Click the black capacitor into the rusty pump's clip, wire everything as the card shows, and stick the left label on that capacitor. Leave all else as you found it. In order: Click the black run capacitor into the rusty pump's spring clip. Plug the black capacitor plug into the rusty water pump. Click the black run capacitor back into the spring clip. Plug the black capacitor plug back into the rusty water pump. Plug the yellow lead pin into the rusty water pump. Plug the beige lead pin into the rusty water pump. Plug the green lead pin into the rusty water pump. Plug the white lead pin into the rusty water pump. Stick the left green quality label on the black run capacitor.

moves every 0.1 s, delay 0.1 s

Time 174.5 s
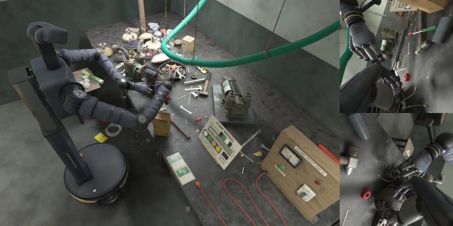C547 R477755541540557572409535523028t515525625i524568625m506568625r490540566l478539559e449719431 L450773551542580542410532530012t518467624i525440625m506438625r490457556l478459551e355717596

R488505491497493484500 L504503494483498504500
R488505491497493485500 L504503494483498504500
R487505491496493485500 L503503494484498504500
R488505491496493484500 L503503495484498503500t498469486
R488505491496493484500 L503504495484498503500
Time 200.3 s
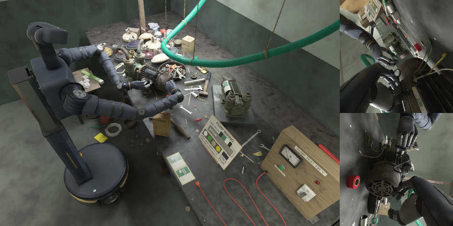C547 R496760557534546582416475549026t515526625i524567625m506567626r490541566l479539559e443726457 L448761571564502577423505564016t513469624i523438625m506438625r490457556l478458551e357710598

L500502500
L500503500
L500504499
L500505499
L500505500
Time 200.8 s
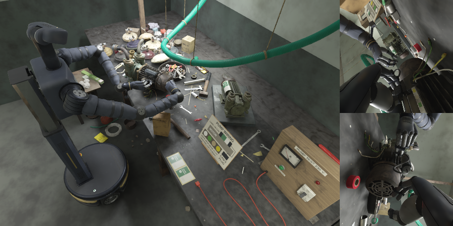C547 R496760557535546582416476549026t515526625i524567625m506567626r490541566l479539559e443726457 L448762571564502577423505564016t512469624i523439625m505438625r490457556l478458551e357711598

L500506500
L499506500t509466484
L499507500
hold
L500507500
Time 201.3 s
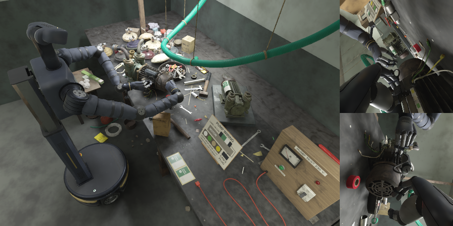C547 R496760556535546582416476549026t515526625i524567625m506567626r490541566l479539559e443726457 L448763571564502577423505564016t513469624i523438625m505438625r490457556l478458551e357711597

L500508500
hold
hold
L499508500
hold
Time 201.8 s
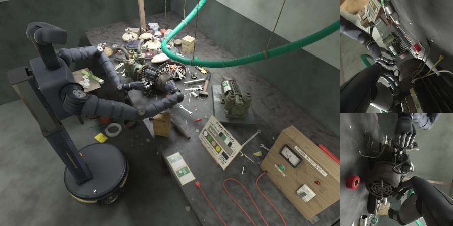C547 R496760556535546582416476549026t515526625i524567625m506567626r490541566l479539559e443726457 L448763571564501577423505564016t512469624i523439625m505438625r490457556l478458551e357712597

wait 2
L499507500t505482494i500509497m500509496
L499506500t500501500i500501500m500501500
L499505500t500501500i500498500m500499500
L499503500t500502500i500497500m500497500
L499502500t501502500i500496500m500496500
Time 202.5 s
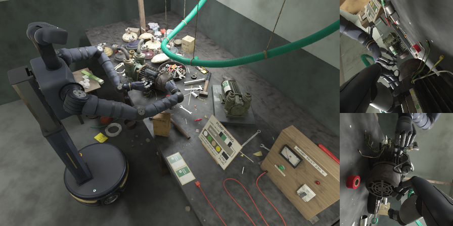C547 R496760556534546582416475549026t515526625i524567625m506567626r490541566l479539559e443726457 L448763571564502577423505564020t511472624i522437625m505436625r490457556l478458551e357712597

L499500500t502507500i501492500m500493500r500501502l500501501
L499499500t503507500i501492500r500500504l501503503
L500498501t505507500i501494500r500501504l500502504
L500498501i501499500m501499500r501503504l501501506
L498498499t505503501m501499500r500502504l501501505
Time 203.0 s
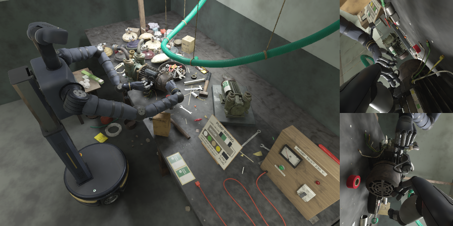C547 R496760557534546582416475549026t515526625i524567625m506567626r490541566l479539559e443726457 L448762571564503577423504564035t513479624i523427625m506429625r490458560l478460554e357711598

L489498488499500501500r500502504e500499500
L480498477498501502500t503501501r500500502l500500502
L478500475495503506500t502499500r500500502
L480503479491504511500t499497500l500500501e495491507
L483505483489505513500t498497500r500500502
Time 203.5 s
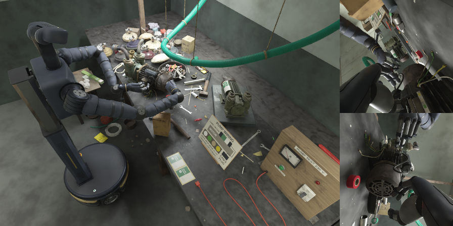C547 R496760557534546582416475549026t515526625i524567625m506567626r490541566l479539559e443726457 L440762562566512574425503566037t517480625i524429625m506428625r490460565l478461559e355710599

L485505485489505513500
L485505485489505513500
L485505485489506513500
L485508488489507512500e492485509
L485511493490508512500
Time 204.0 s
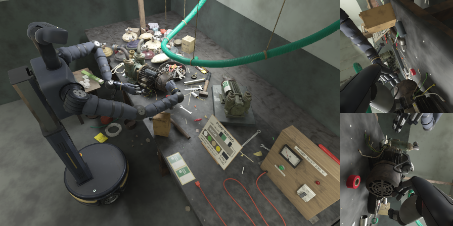C547 R496760557534546582416475549026t515526625i524567625m506567626r490541566l479539559e443726457 L432767553567543561432500574034t516478625i524429625m506428625r490460566l479461560e351703604

L485514496491509512500
L486515499492510512500
L487513500492510511500
L488512500493508509500
L491510500495506507500
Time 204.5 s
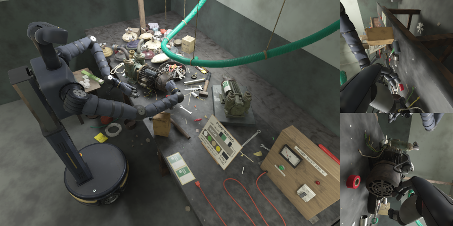C547 R496760557534546582416475549026t515526625i524567625m506567626r490541566l479539559e443726457 L424775551564565541446499584034t516478625i524429625m506428625r490460566l479461560e344697608

L494507500496505505500
hold
hold
hold
Lt500501500i500498501m500501500
Lt499508501i498490502m499508496
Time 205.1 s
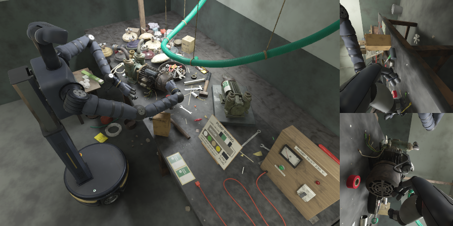C547 R496760557534546582416475549026t515526625i524567625m506567626r490541566l479539559e443726457 L422778550562571534451500587035t516478625i524428625m506429625r490460566l479461560e343697609

Lt499520502i496478502m499524477
Lt500529500i494472499m499525462
Lt500526497i496477496m499516461
Lm500506476
Lt500507498i496495498m501502490
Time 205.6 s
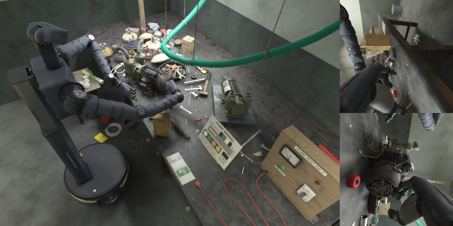C547 R496760557534546582416475549026t515526625i524567625m506567626r490541566l479539559e443726457 L422778550562570534451500587069t515510624i518396624m505456581r490460566l479461560e343697609

Lm501501494
Lm501500495
hold
hold
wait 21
L507509506498499502500t500488502i500513502
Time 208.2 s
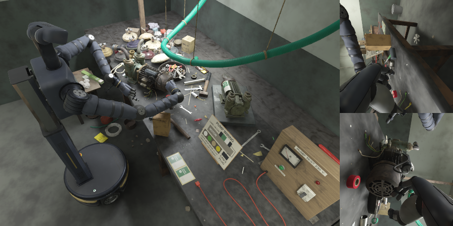C547 R496760557534546582416475549026t515526625i524567625m506567626r490541566l479539559e443726457 L422778550562570534451500587071t515512623i515394624m506457574r490460566l479461560e343697609

L515518512495497504500t500484500i500517498
L520523516493496505500t500485498i500515497
L523524518493497505500t500489493i500512487
L523519518495498503500t501488485i501512485
L521512516497498501500t501490486i502510488
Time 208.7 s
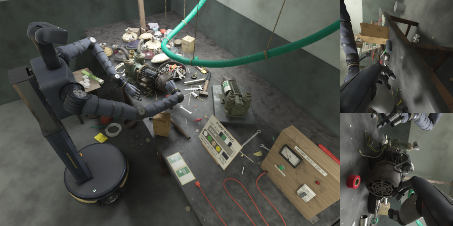C547 R496760557534546582416475549026t515526625i524567625m506567626r490541566l479539559e443726457 L431789558555578530447505584040t515492620i515418617m506457574r490460566l479461560e346703607

L518507512t501489489i502510494
L514505509500500500500t501489496i501509499
L508501505t501486498i501512500
Lt501490499i500505500
Li501505500
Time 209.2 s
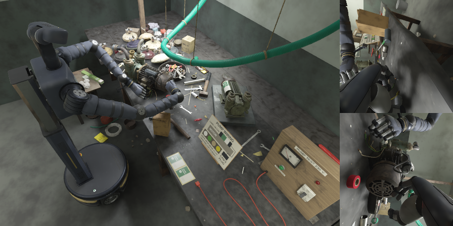C547 R496760557534546582416475549026t515526625i524567625m506567626r490541566l479539559e443726457 L438792563554579529446506584013t517473607i517434608m506457574r490460566l479461560e348705605

Li500503500
Lt499505500i500504499
L501501501500501500500t500499498i501509496m500500497r500499498l500499498
L504502503501504498500t500498500i500502500m499500500r500499500l501500500
L507502504502507496500m500500501
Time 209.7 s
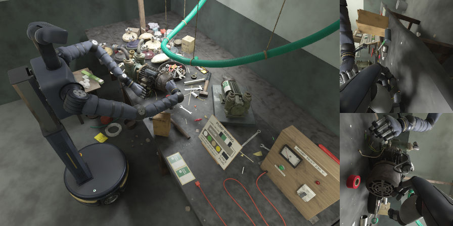C547 R496760557534546582416475549026t515526625i524567625m506567626r490541566l479539559e443726457 L439792563555579529447506585006t517471605i519442606m506457573r490460565l478461559e347706605

L507502505502507496500t500497501r500500501l500500501
L506502505502506497500t501494497i501506497m500500499r500500499l500500499
L506504505501505498500t500499500i500499500m500499500r500501500l500500501
L506505504l500500501
L504503501500501499500t500502502i499496502m500500501r500500501l500500501
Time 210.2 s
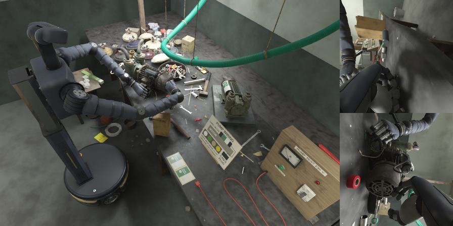C547 R496760557534546582416475549026t515526625i524567625m506567626r490541566l479539559e443726457 L443793566562575524457506590001t518465605i519442607m506456574r490460566l479461560e346712604

L501501500
hold
hold
Lt501502502
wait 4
Lt501502503
Lt501503503
hold
hold
Lt500497501i501505500
hold
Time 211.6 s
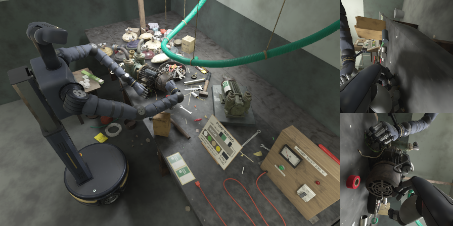C547 R496760557534546582416475549026t515526625i524567625m506567626r490541566l479539559e443726457 L443793566563574524458506590003t518466606i518439608m506457574r490460566l479461560e346712604

L500501500t500497500i501505500
L500501500t500498500i500505500
L500501500i500505500
Lt500498500i500505500
Lt500497500
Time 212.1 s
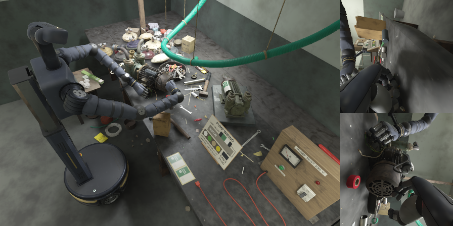C547 R496760556534546582416475549026t515526625i524567625m506567626r490541566l479539559e443726457 L443793566563574524458506590000t517462606i519446609m506457574r490460566l479461560e346712604

Lt500496500
Lt501499499i501503498l500500499
L500501501t501497497i501505496m500500498r500500498l500500498
Lt501496497i501506496m500500497r500500497l501500497
Lm500500497r500500497
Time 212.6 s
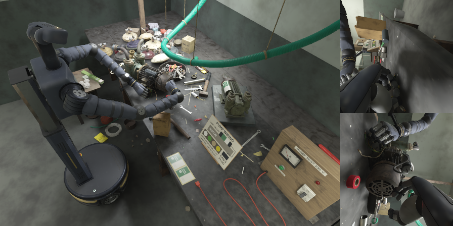C547 R496760557534546582416475549026t515526625i524567625m506567626r490541566l479539559e443726457 L443793566563574524458506590000t517462606i519447608m506457573r490460565l478461559e346712604

Lm500500497r500500497l501499497
Lm500500497r500500497
Lt500496498m500500497r500500497l500500498
Lm500500497r500500497l500500498
Lm500500497l500500498
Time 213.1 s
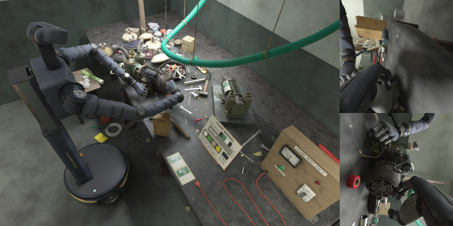C547 R496760557534546582416475549026t515526625i524567625m506567626r490541566l479539559e443726457 L443793566563574524458506590000t517462606i519447608m507457568r490460561l479460555e346712604

L499500499500499500500m500500497r500499497l500499498
L496496495500494500500m500500497l500499498
L494494490500488500500t501496498i501505498m500499498
L495495488500484500500t501498498i501503498r499498499
L496498487500482500500m500500502r499499501l500500501
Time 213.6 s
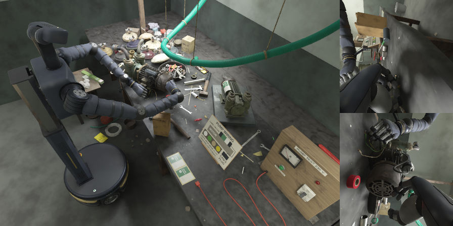C547 R496760557534546582416475549026t515526625i524567625m506567626r490541566l479539559e443726457 L441792564559574532446506584000t517462607i519447609m507456564r490459557l479459552e347710604

L496500488500482500500m500500503r500500502l500500502
L497501488500482500500i500502499
L498500489500482499500
L498501490500484499500e510512489
L497505492501489500500t500496498i500503498
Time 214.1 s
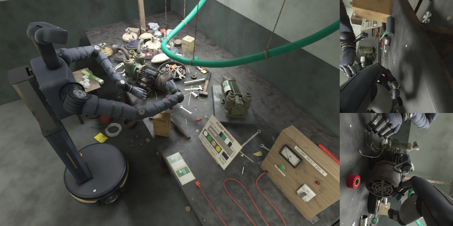C547 R496760557534546582416475549026t515526625i524567625m506567626r490541566l479539559e443726457 L439792558545574549421507561000t518463606i519447608m507456567r490459559l478459554e352715599

L498507494501493500500t500497499i500502499
L499504497
Lm500500501r500500501
hold
Lt501496498i501503498r499500500
